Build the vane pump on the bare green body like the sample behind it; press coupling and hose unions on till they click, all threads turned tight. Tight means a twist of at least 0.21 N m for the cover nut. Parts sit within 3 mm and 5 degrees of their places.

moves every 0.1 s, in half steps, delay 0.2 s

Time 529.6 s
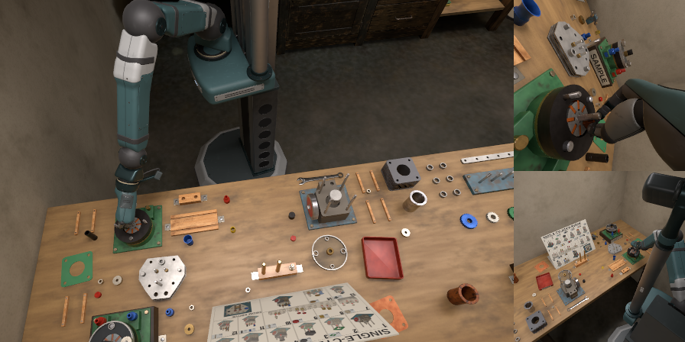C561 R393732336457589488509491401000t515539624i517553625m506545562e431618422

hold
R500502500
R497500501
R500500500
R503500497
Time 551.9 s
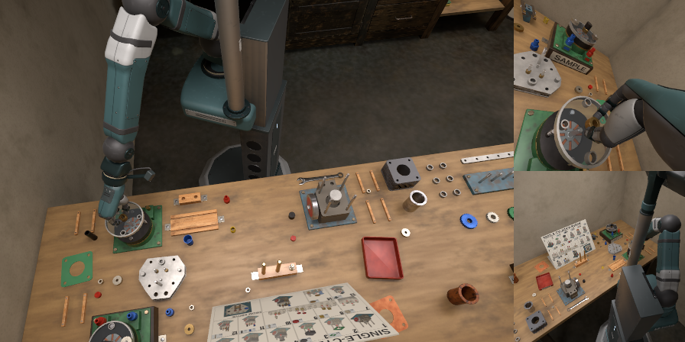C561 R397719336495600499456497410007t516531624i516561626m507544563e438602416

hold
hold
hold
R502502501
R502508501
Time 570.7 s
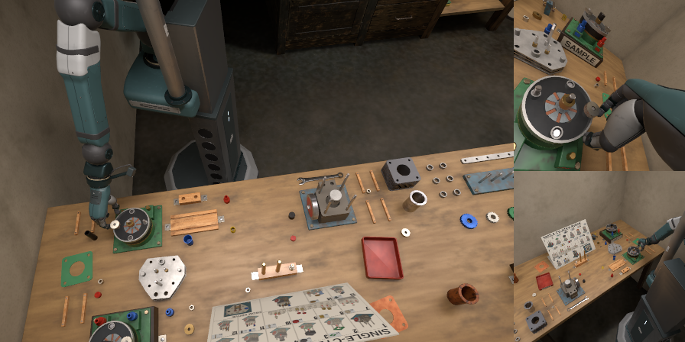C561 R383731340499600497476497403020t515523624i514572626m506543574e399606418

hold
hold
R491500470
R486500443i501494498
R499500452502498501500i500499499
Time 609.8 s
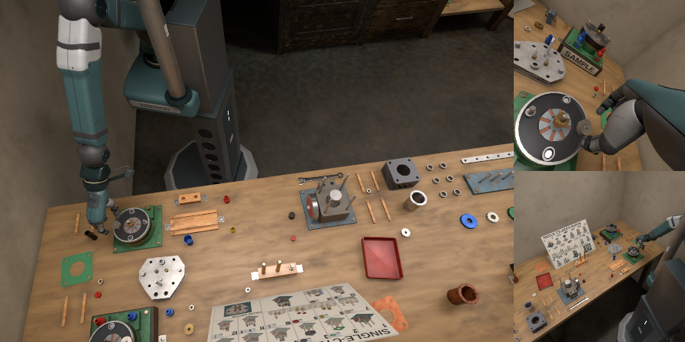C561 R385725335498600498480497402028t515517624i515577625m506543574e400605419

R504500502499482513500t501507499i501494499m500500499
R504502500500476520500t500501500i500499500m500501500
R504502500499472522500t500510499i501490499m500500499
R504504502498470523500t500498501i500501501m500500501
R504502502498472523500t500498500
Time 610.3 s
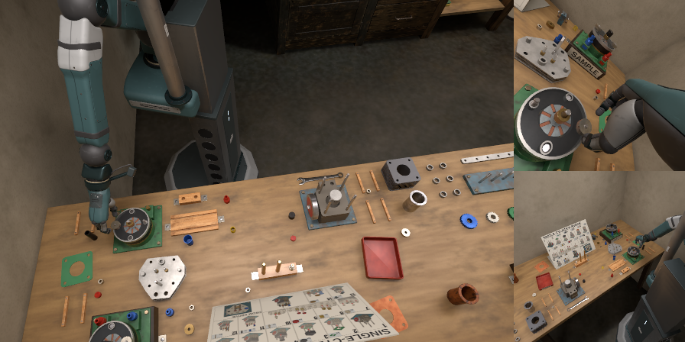C561 R386725335487599496495496400023t516520624i515574625m506543574e401605419

R505504502501472522500
R504508502499474522500
R502522501500484515500t500499500
R502534501499492506500
R502526501
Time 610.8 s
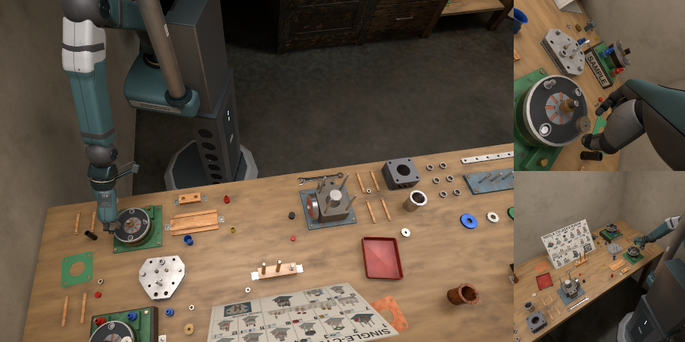C561 R386727335470595491519496402024t515520624i516574626m506543574e402605419

hold
hold
R500498500
Rt500505500i500494499
hold
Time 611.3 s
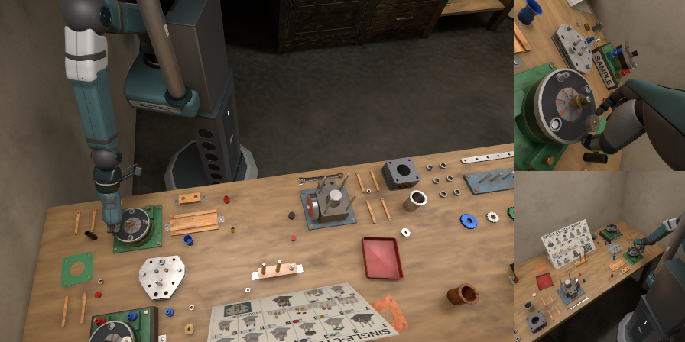C561 R386731335467594489523497403025t515519624i516574626m506543574e402608416

hold
Rt500504500i500497500
Ri500497500
Rt500503500
Rt499504500i499497500
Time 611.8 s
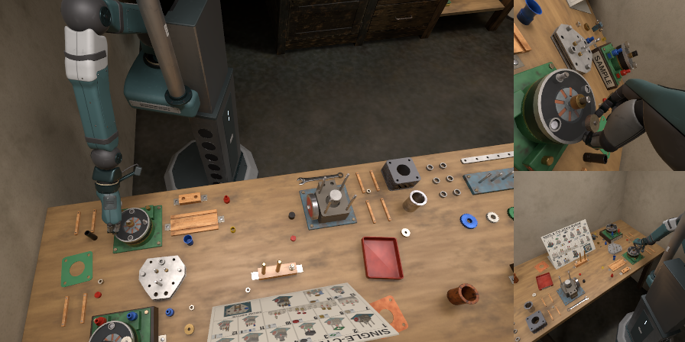C561 R386731335467594489523497403017t515524624i516568625m506543574e402608416

Ri499502500
Rt500499500i500501500
Rt502511497i502488497m500500498
Rt503524492i504475492m500500497
Rt504533486i505468486m500500497
R500500500501502498500m500500497
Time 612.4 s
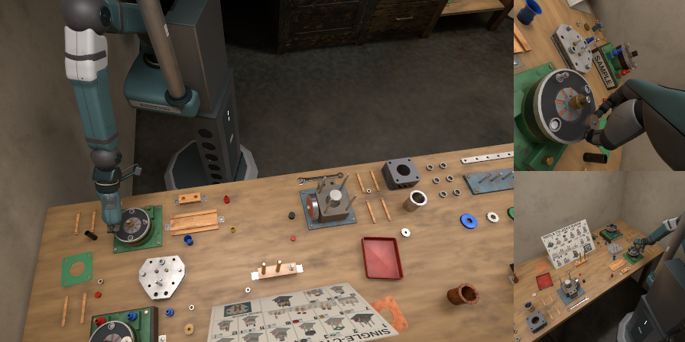C561 R386731335467594489523497403011t515528624i516566625m506543573e402608416

R500498500501508494500t503532486m500500497
R499498497501514487500m500500497
R497498497504520482500m500500497
R496498498503524479500
R496498498501526478500t507533486m500500497
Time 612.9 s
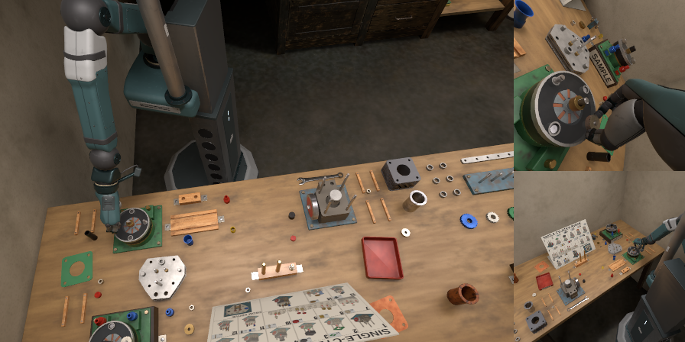C561 R386731335473596493515497401010t513529624i516564625m506543569e402608416

R495498498501528478500
R494498499499528478500t510533486m500500497
R496498500498528479500
R497498501498528479500
R499498502496528479500t512533486i505471487m500501499
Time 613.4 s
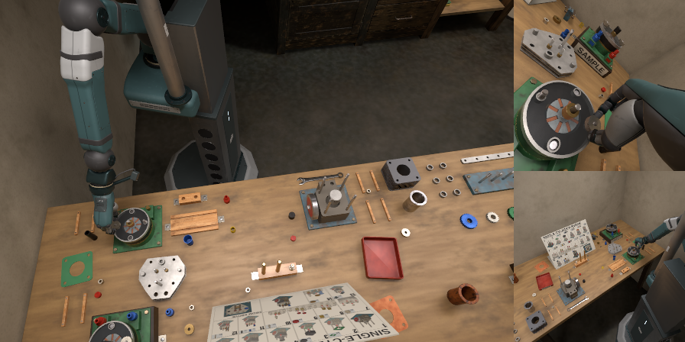C561 R386731335493600498487497401009t510529623i516564624m506543564e400609416

R500500500497522483500
R502500501497516488500
Rt516533486i505472488m500501499
hold
hold
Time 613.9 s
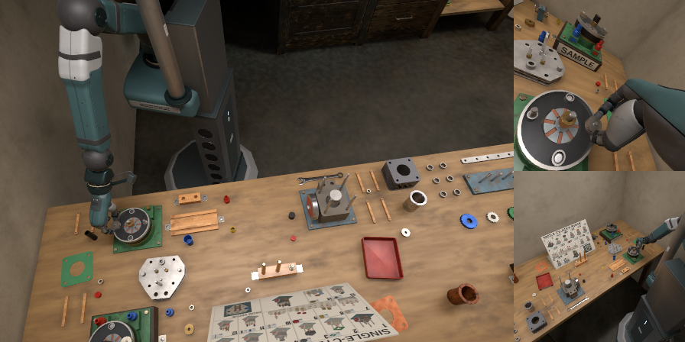C561 R386731335506600495470497405009t506530623i516563624m506544563e400609416

R502500501499504497500t518531488i503473489
R502500501498508495500t519529488i503475489
R502500501499510493500t519528489i502475490
R504500502499510493500i502476490
R502500501496510494500i502477491
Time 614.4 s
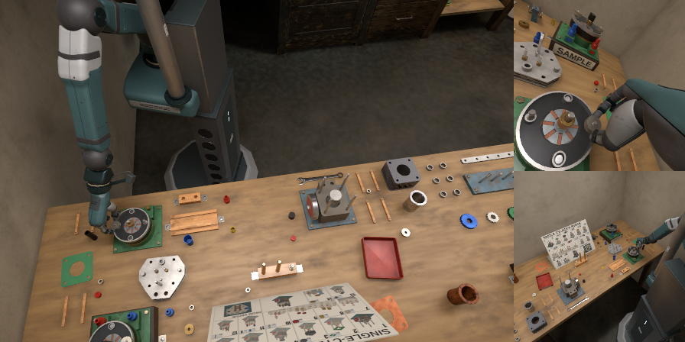C561 R386731335508599494466497406009t508530623i517564625m506545562e399609416

R504500500496510494500t519527490i500476490
R504500500496508494500t520527490
R502500501498508495500i503478491
Rt514528489
Rt503521492i502480493
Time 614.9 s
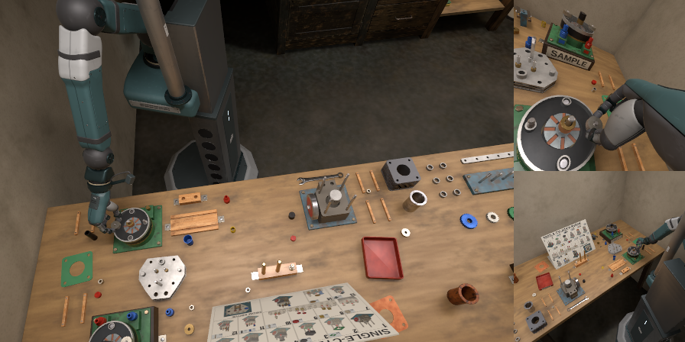C561 R386731335514599490458497409009t523531624i517564625m506545562e399608416

Rt490507497i503481492
Rt491499501i503481492
Rt493501500i503479491
R501498503500500500500t494502500
Ri503478491
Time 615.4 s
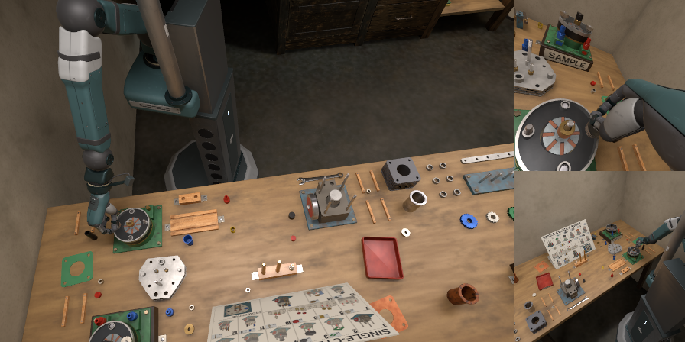C561 R386731333514598489457496410000t524553615i517559624m506545562e399609416

Rt494504499
Ri504479491
Rt495506498
R499498502500500500500i504478491
Rt495507497i504478490
Rt496507496
Rt495504498i503484493m500500501
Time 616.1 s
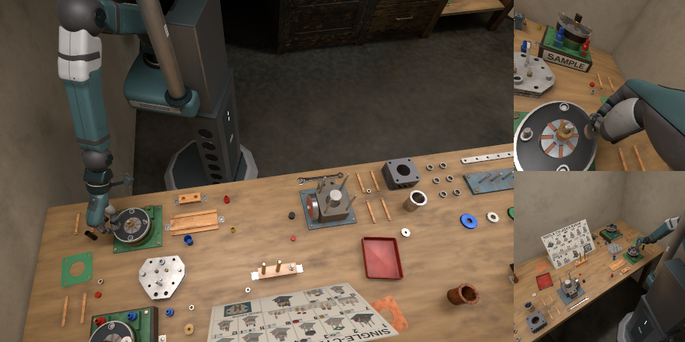C561 R386730332514598489457496410000t523551618i516555624m506545562e399609416

Rt494499500i501489496m500500502
R500500500500500500500t494494502i500494499m500499503
Rt494489503i499500500m500499504
Rm500499504
Rm500500504
R500502504t496494502i500498500
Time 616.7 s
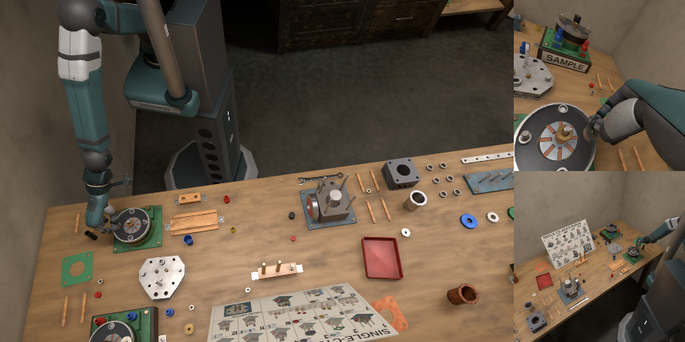C561 R386730332514598488456496410000t522548619i516555625m506544565e399609416

Rt497497501i500497499
Ri500496499
Rt497494502i500501500m500500501
Rt497484504i499511502m500500502
Rt497477504i498518502m500500502
Rt497476504i498518501m500500502
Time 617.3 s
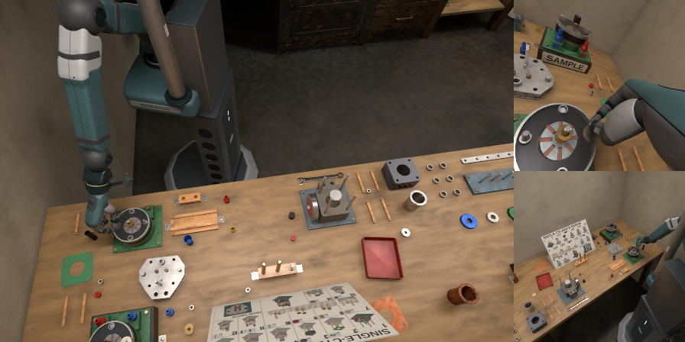C561 R386729332514598488456495410000t519542620i516558625m506544570e399608416

Rt496476504m500500502
Rt496478503m500500502
Rt495479503m500500502
Rt495479503
Rt495480502
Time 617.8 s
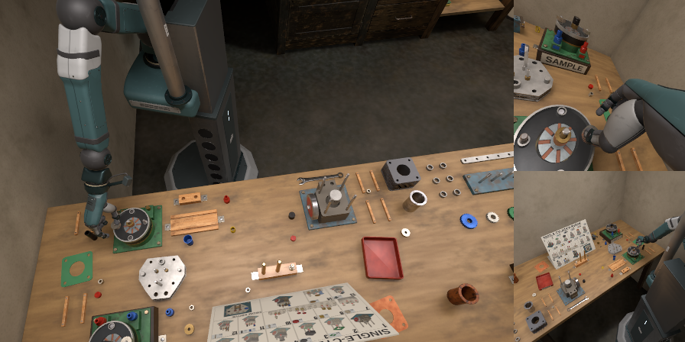C561 R385729332514598488456495410019t517526622i514576626m506544573e399608417

Rt495482502m500500501
Rt500500501
Rt502510500
Rt503512499
hold
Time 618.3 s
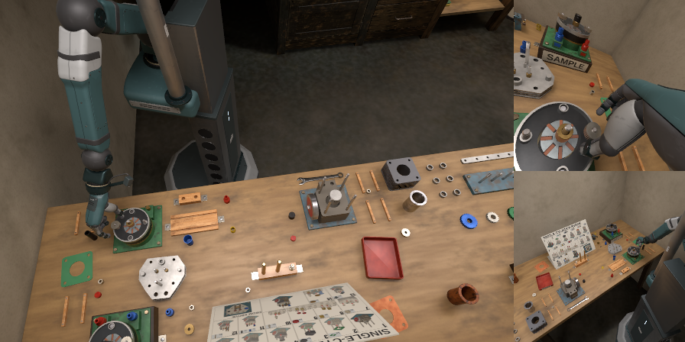C561 R386730333514598489457496410032t513513625i514576626m506544574e399609416

hold
R502502505504494506500t500502500
R503508512506484511500t500503500
R503506512506478516500t500502500
R502502505505474519500t500501500
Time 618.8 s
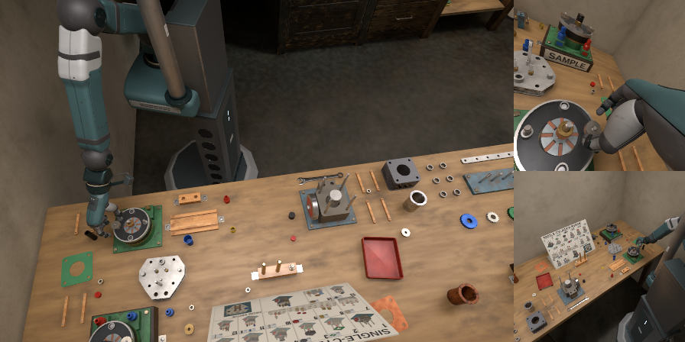C561 R386730333512599491460496408025t515520624i514576626m506544574e399609416

R503500499506472522500
R503500499506470522500
R503500499506472522500
R504498500504472521500
R504500500501472522500
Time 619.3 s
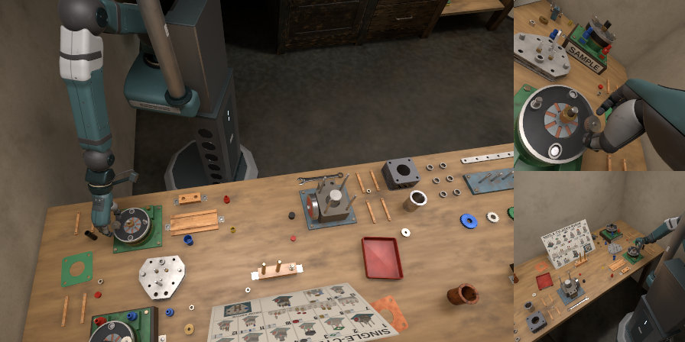C561 R386731335495600497485496401024t515521624i514576626m506544574e400608416

R504500502501472522500
R504500502499472522500
R504500502498472523500
R504500502498478519500
R504500502498484514500
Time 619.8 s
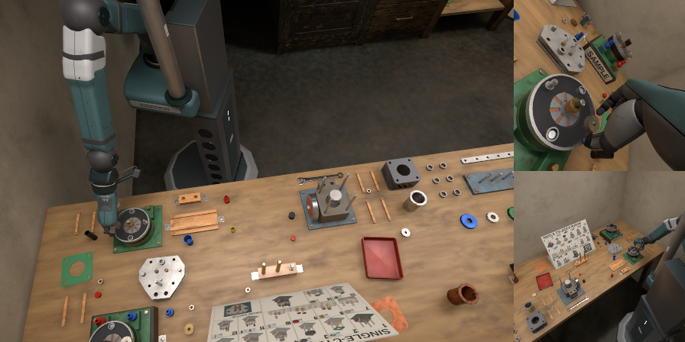C561 R386731335475597493512496401024t515521624i514576626m506544574e401608416

R502500501499490508500
hold
hold
Rt500503500i500495500
Rt500504500i500493500
Rt500504500i500493500
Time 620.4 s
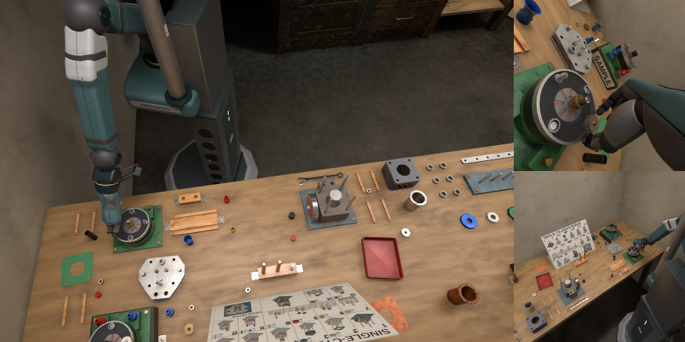C561 R386731335467594489522497403024t515521624i514576626m506544574e402608416

Rt500504500i500493500
Rt500504500i500493500
Rt500504500i501493500
Rt500499500
Rt501510497i502487496m500500499
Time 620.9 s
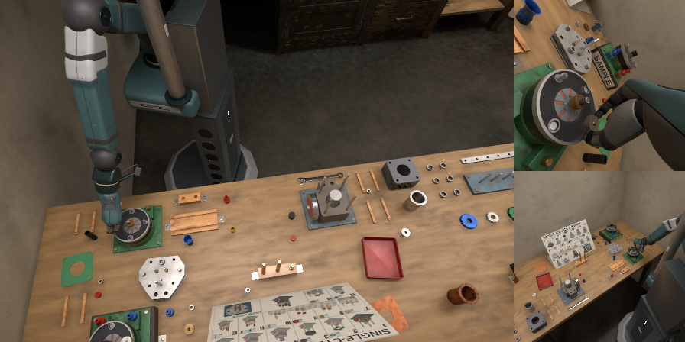C561 R386731335468594490522497403014t515526624i515566627m506544574e402608416

Rt502523492i504475490m500500497
Rt504535486i507465483
Rm500500497
R501500503502506496500i507466483m500500497
R502500501503512488500m500500497
R502500501504520482500i507465483m500500497
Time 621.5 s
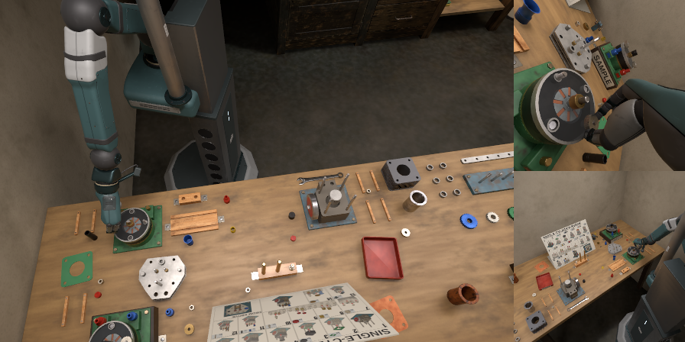C561 R385731334468594490522497402010t516528624i515563626m507544571e402608416

R501500503503524479500
R499500502501526478500m500500497
R499500502501528478500
R499500502501528478500t508533486m500500497
R499500502499528478500
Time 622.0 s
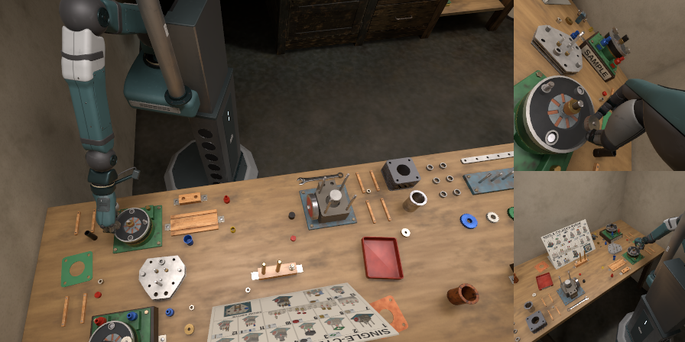C561 R386731334485599497499496400010t511528624i515563626m507544566e401609416

R500500504498528479500t511533486m500500497
R500502504496528479500
R500502504497524481500
R500502504498518486500t515533486m500501499
R500502504499510493500
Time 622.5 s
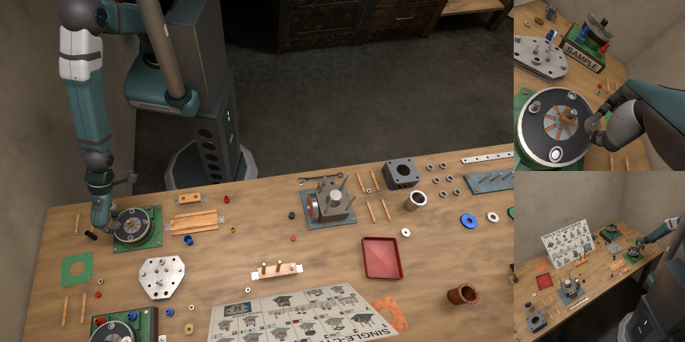C561 R386731334502600496474496403009t507529623i516562626m507544563e400609416

Rt517532486i506466483
R503502503501502498500t518532486
hold
Rt519532486
Rt520531487i506467484
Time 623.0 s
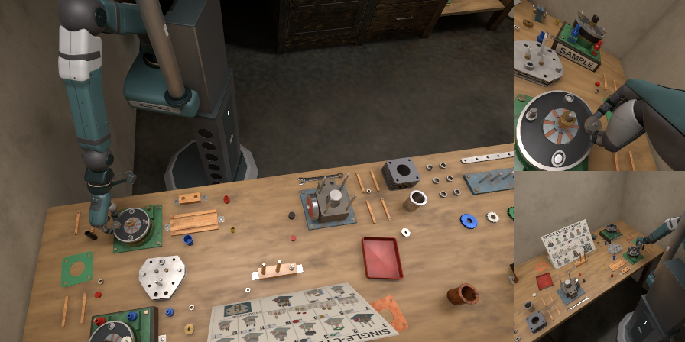C561 R386731334505600494470496405009t507530623i516563626m507545562e400609416

R503502503501504498500t520530488i505469485
R503502503500508496500t520529488i505470486
R501502503499510493500t521529489i505471487
R501502503499510493500t522528489i505472488
R503502503497510492500
R503502503497512492500
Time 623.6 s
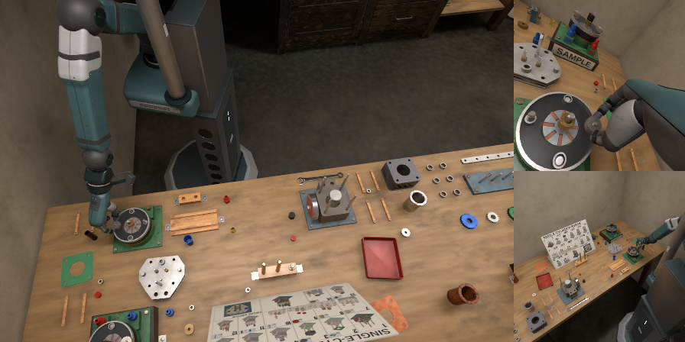C561 R386731335509599493465497406010t507530623i516563626m507545562e399609416

R500502504497512492500t521527490i505473489
R500502504499510493500
R498502504t515528489
R495502507501504498500t499517494i505472488
Rt490505499i505472488
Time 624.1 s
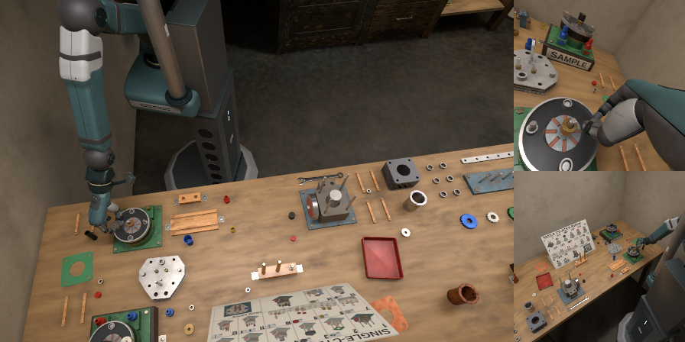C561 R387731334513599490458496409000t528543619i515561626m507545562e399609416

Rt490500501
R501498503500500500500t492500501
hold
Rt494504499i505473487
hold
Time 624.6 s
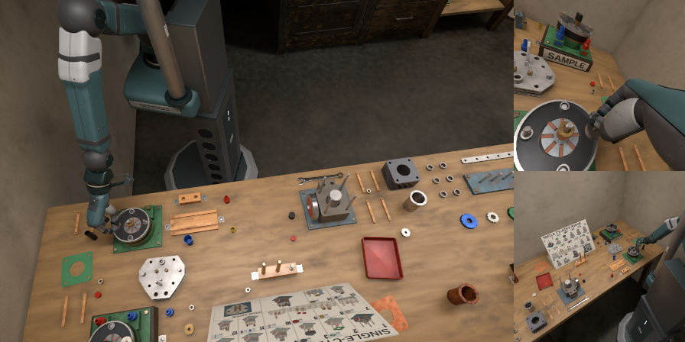C561 R386731333514598489457496410000t525551617i517556625m507545562e399609416

R501498503500500500500
Rt494505498i505473487
Rt494506498
Rt494506497i505475488
Ri505475488
Rt494504497i504478490m500500501
Rt493491502i501493497m500500502
Rt492476505i499513501m500499506
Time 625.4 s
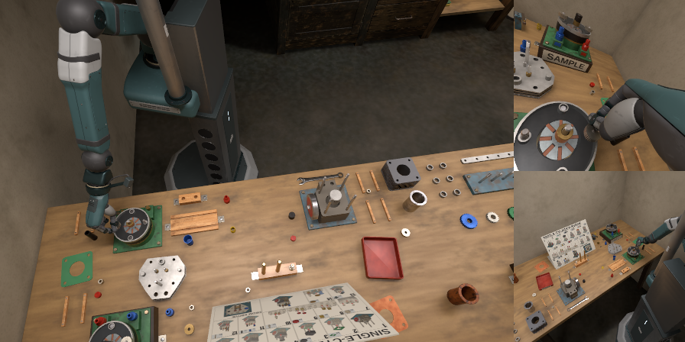C561 R385731332514598489457496410000t524550618i516554625m507545562e399609416

Rt492469505i498521501m499498510
Rt491467506
Rt491468505
Rt491471504m500500502
Rt491472503m500500502
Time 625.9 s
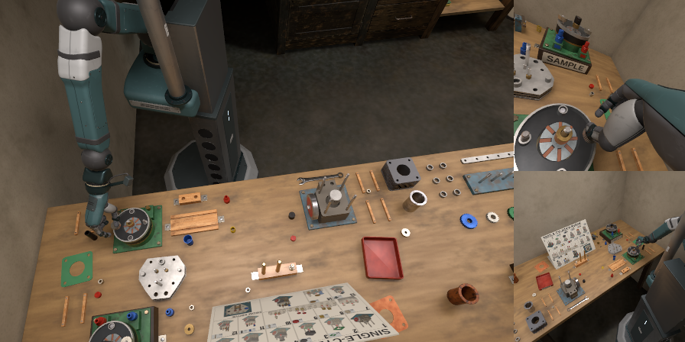C561 R386729332514598488457495410012t519532620i515574626m506543573e399608416

Rt492474503
Rt492476503
hold
Rt492476502
Rt491476502
Rt491475502
hold
R502520516504496502500t490474502
R503522523508490508500
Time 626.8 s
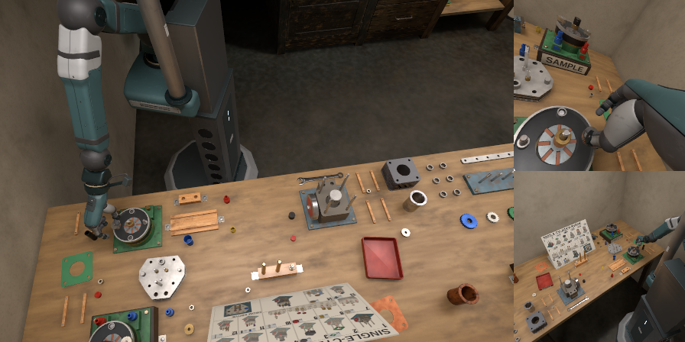C561 R386728331514598488457495410017t517527622i514575626m506543574e399608417

R504524526509482515500t490472501
R504526521507474518500t490472500
R502526516508472521500t489471500
R502526514509470524500t487469500
R501524513507470523500t485468499
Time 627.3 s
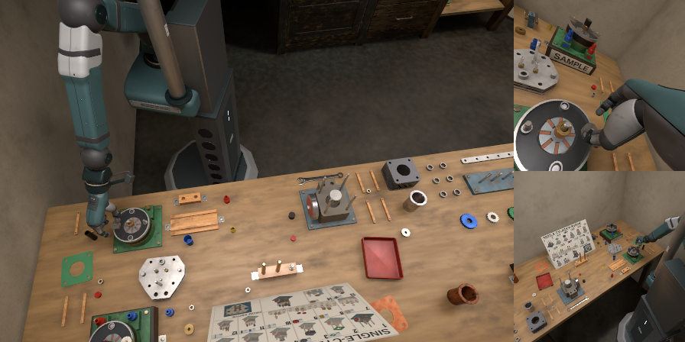C561 R386728333504600493471494405017t519527623i514575626m506543574e400607417

R500518509503470523500t492484499
R504500502503470523500t505513500
R506498501501470522500t508520501
R504500500498472523500t507517500
R504500502498472523500
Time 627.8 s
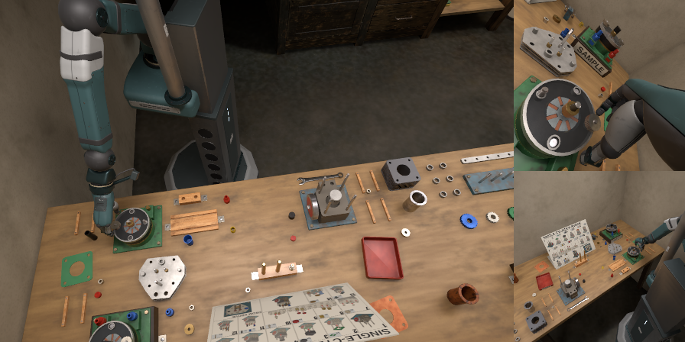C561 R385732335487599497495496400041t508504624i514575626m506543574e400609416

R504500502499474522500
R504500500499480517500t502504500
R502502501498488510500t501501500
R502500501
Rt500499500
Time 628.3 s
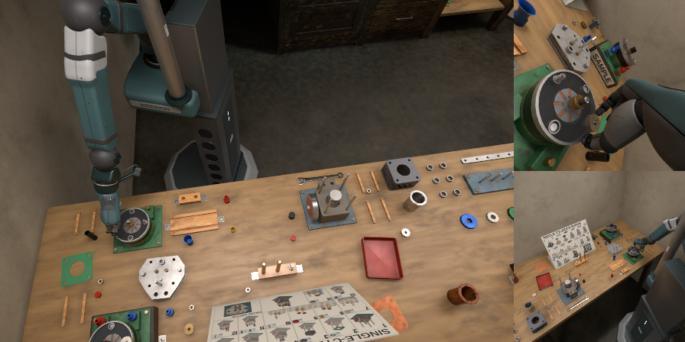C561 R386731335469595491520497402024t515520624i514575626m506543574e402608416

R500500500500500500500
hold
R500500500501502498500t500502500i500498500
R500500500501510492500
R498500499500518485500
R498500499500524480500
